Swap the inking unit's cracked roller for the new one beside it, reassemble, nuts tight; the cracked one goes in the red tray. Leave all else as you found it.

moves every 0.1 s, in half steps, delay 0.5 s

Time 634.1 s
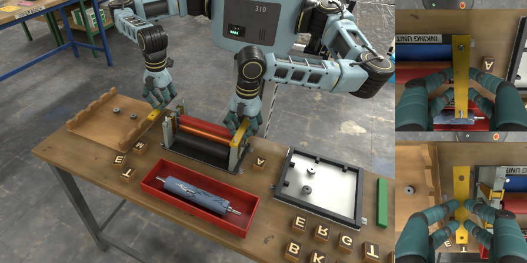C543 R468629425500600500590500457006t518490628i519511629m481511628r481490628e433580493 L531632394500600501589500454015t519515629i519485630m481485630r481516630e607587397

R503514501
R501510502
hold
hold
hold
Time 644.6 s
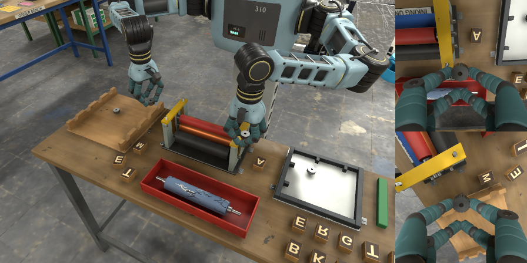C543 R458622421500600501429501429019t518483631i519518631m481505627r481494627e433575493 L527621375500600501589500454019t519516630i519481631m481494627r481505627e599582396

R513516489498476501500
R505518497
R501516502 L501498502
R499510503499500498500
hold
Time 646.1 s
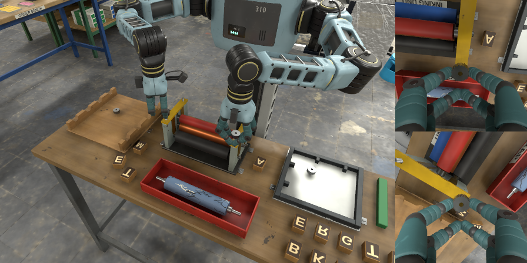C543 R468624407500600500512500401019t518483631i519518631m481505627r481494627e441576478 L523624377500600500593500464019t519516631i519481631m481494627r481505627e596583397

hold
hold
R501500502
hold
hold
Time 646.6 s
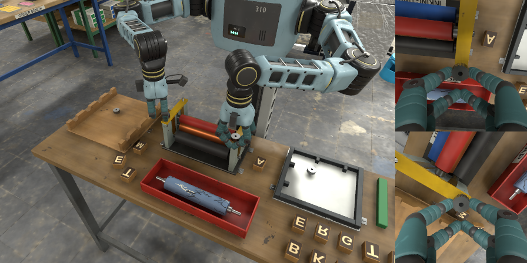C543 R468627407500600500512500401019t518483631i519518631m481505627r481494627e441577478 L523627377500600500593500464019t519517631i519481631m481494627r481505627e596584397

R500500504501516502500 L499498503500516500500
R502500508501538502500e500496500 L496498504500538500500
R503500514500578500500e496492504 L490498507500576500500
R505500520500614500500e491496513 L486498512500610500500
R510500524500640500500 L487498518500634500500
R516500523500648500500 L488498521501642502500
R521500519500650500500 L494498523501646502500
R523500515500650500500 L496498524500646500500
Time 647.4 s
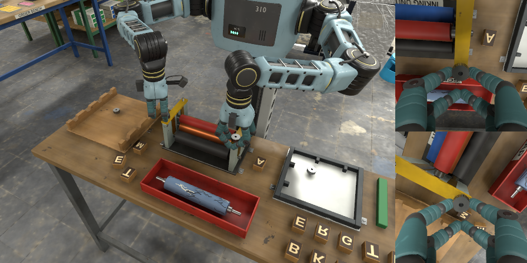C543 R468627407500600500504500400019t518483631i519518631m481505627r481494627e441578478 L523627377500600500590500457019t519517631i519481631m481494627r481505627e596584397

R525500510500652500500 L503498523500646500500
R527500504500652500500 L507498523500644500500
R528500497500652500500 L513498521500644500500
R526500494502650499500 L516498519500646500500
R523500488500650500500 L519498515500646500500
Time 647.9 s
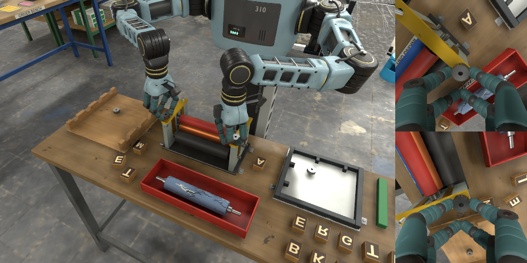C543 R470627411500600500421500439019t518483630i519518631m481505627r481494627e439577481 L520627380500600500520500402019t519517631i519481631m481494627r481505627e594583397

R521500483500650500500 L521498512500646500500
R515500481500652500500 L523498506500644500500
R511500477499652498500 L523498502500646500500
R504500478500652500500e514496484 L522498495500646500500
R499500476500652500500 L521498492500646500500
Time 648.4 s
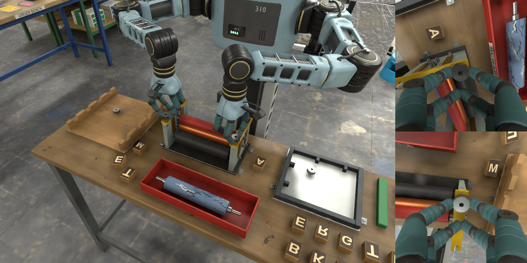C543 R475627411500600500410500544019t518483630i519518631m481505627r481494627e440578479 L521627385500600500424500435019t519516631i519481631m481494627r481505627e597582396

R494500479500650500500 L519498488500646500500
R487500479498650501500 L517498485500646500500
R485500483498650501500 L511498481500646500500
R480500488500652500500 L507498479500644500500
R479500493500652500500 L503498479500644500500
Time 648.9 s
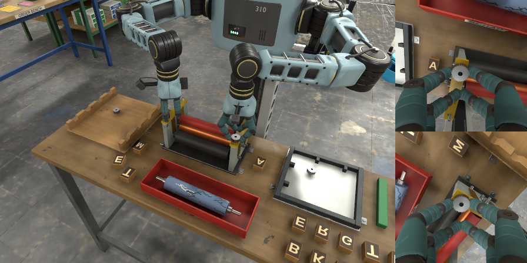C543 R478627407500600500500500600019t518483630i519518631m481505627r481494627e444579475 L526627386500600500407500536019t519516631i519481631m481494627r481505627e601582396

R477500498500652500500 L498498479500646500500
R478500505500652500500 L492498479500646500500
R479500508498644501500 L489498483500638500500
R486500507498602501500 L490498489500598500500
R492500506500554500500
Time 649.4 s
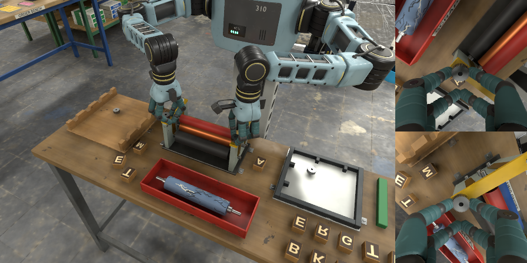C543 R475627403500600500590500544019t519483630i519518631m481505627r481494627e445578473 L529627383500600500487500599019t519516631i519481631m481494627r481505627e604580396

R497498504500518500500
hold
L501498502
R501500502t500512496i500480492m500491496r500509496 Lt500488495i500520492m500508496r500492496
R503498501500498500500t500504499i500493498m500497499r500503499 L501498502500498500500t500496499i500507498m500503499r500497499
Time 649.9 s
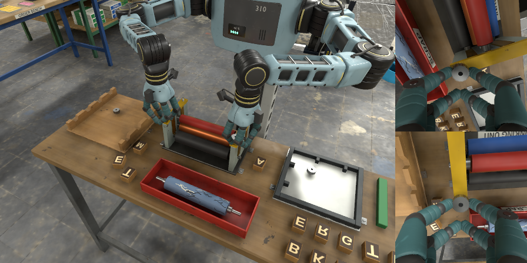C543 R470627403500600500583500445019t518482631i519517631m481505627r481494627e444579475 L528627378500600500577499564019t519517631i519481631m481494627r481505627e602580396

R504498500500486500500t500499500i500501500m500501500r500499500 L501496502500486500500t500501500i500499500m500499500r500501500
R510498497500448500500t500497500i500503500m500503500r500497500 L504496507500448500500t500503500i500497500m500497500r500503500
R516498496500404500500t500496500i500505500m500505500r500495500 L509496513498404501500t500504500i500495500m500495500r500505500
R521498496500374500500t500494500i500506500m500512502r500489502 L512498519498374501500t500506499i500493500m500489502r500512502
R522498500498362501500t500495500i500504500m500513503r500488503 L511498521500362500500i500497500m500488503r500513503
R522498504498358501500t500499500m500511503r500489503 L505498524500358500500t500502500m500489503r500512503
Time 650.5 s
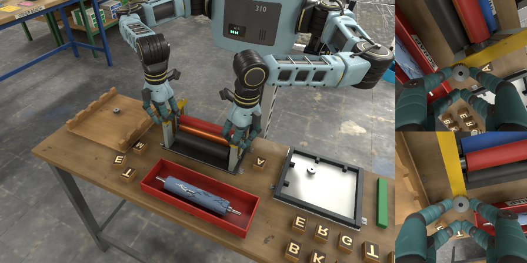C543 R470627403500600500579500439021t518481631i519518631m481506627r481494627e444579475 L528627378500600500581499559021t519518631i519481631m481493627r481505627e602580396

R522498509500358500500m500507502r500492502 L501498524500358500500i500501500r500508502
R521498514500358500500m500505501 L495500525500356500500
R518500518500358500500r500497501 L491500522500358500500m500498501r500503501e496500500
R513500521500358500500 L486500521500358500500m500498501
R509500522500358500500 L484498517500358500500
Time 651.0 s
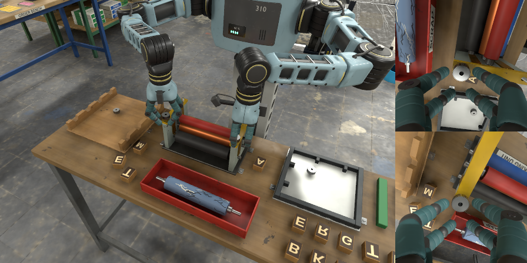C543 R474627402500600500600500510034t518474631i519524631m481518629r481483629e445579474 L529627381500600500519500598034t519525631i519475631m481482629r481517629e603580396

R505498524500358500500 L479498513500358500500
R501498524500358500500 L479498508500356500500
R496498524500358500500 L479500504500356500500
R492500524500358500500 L479500499500358500500
R486500521500358500500 L479500495498358501500
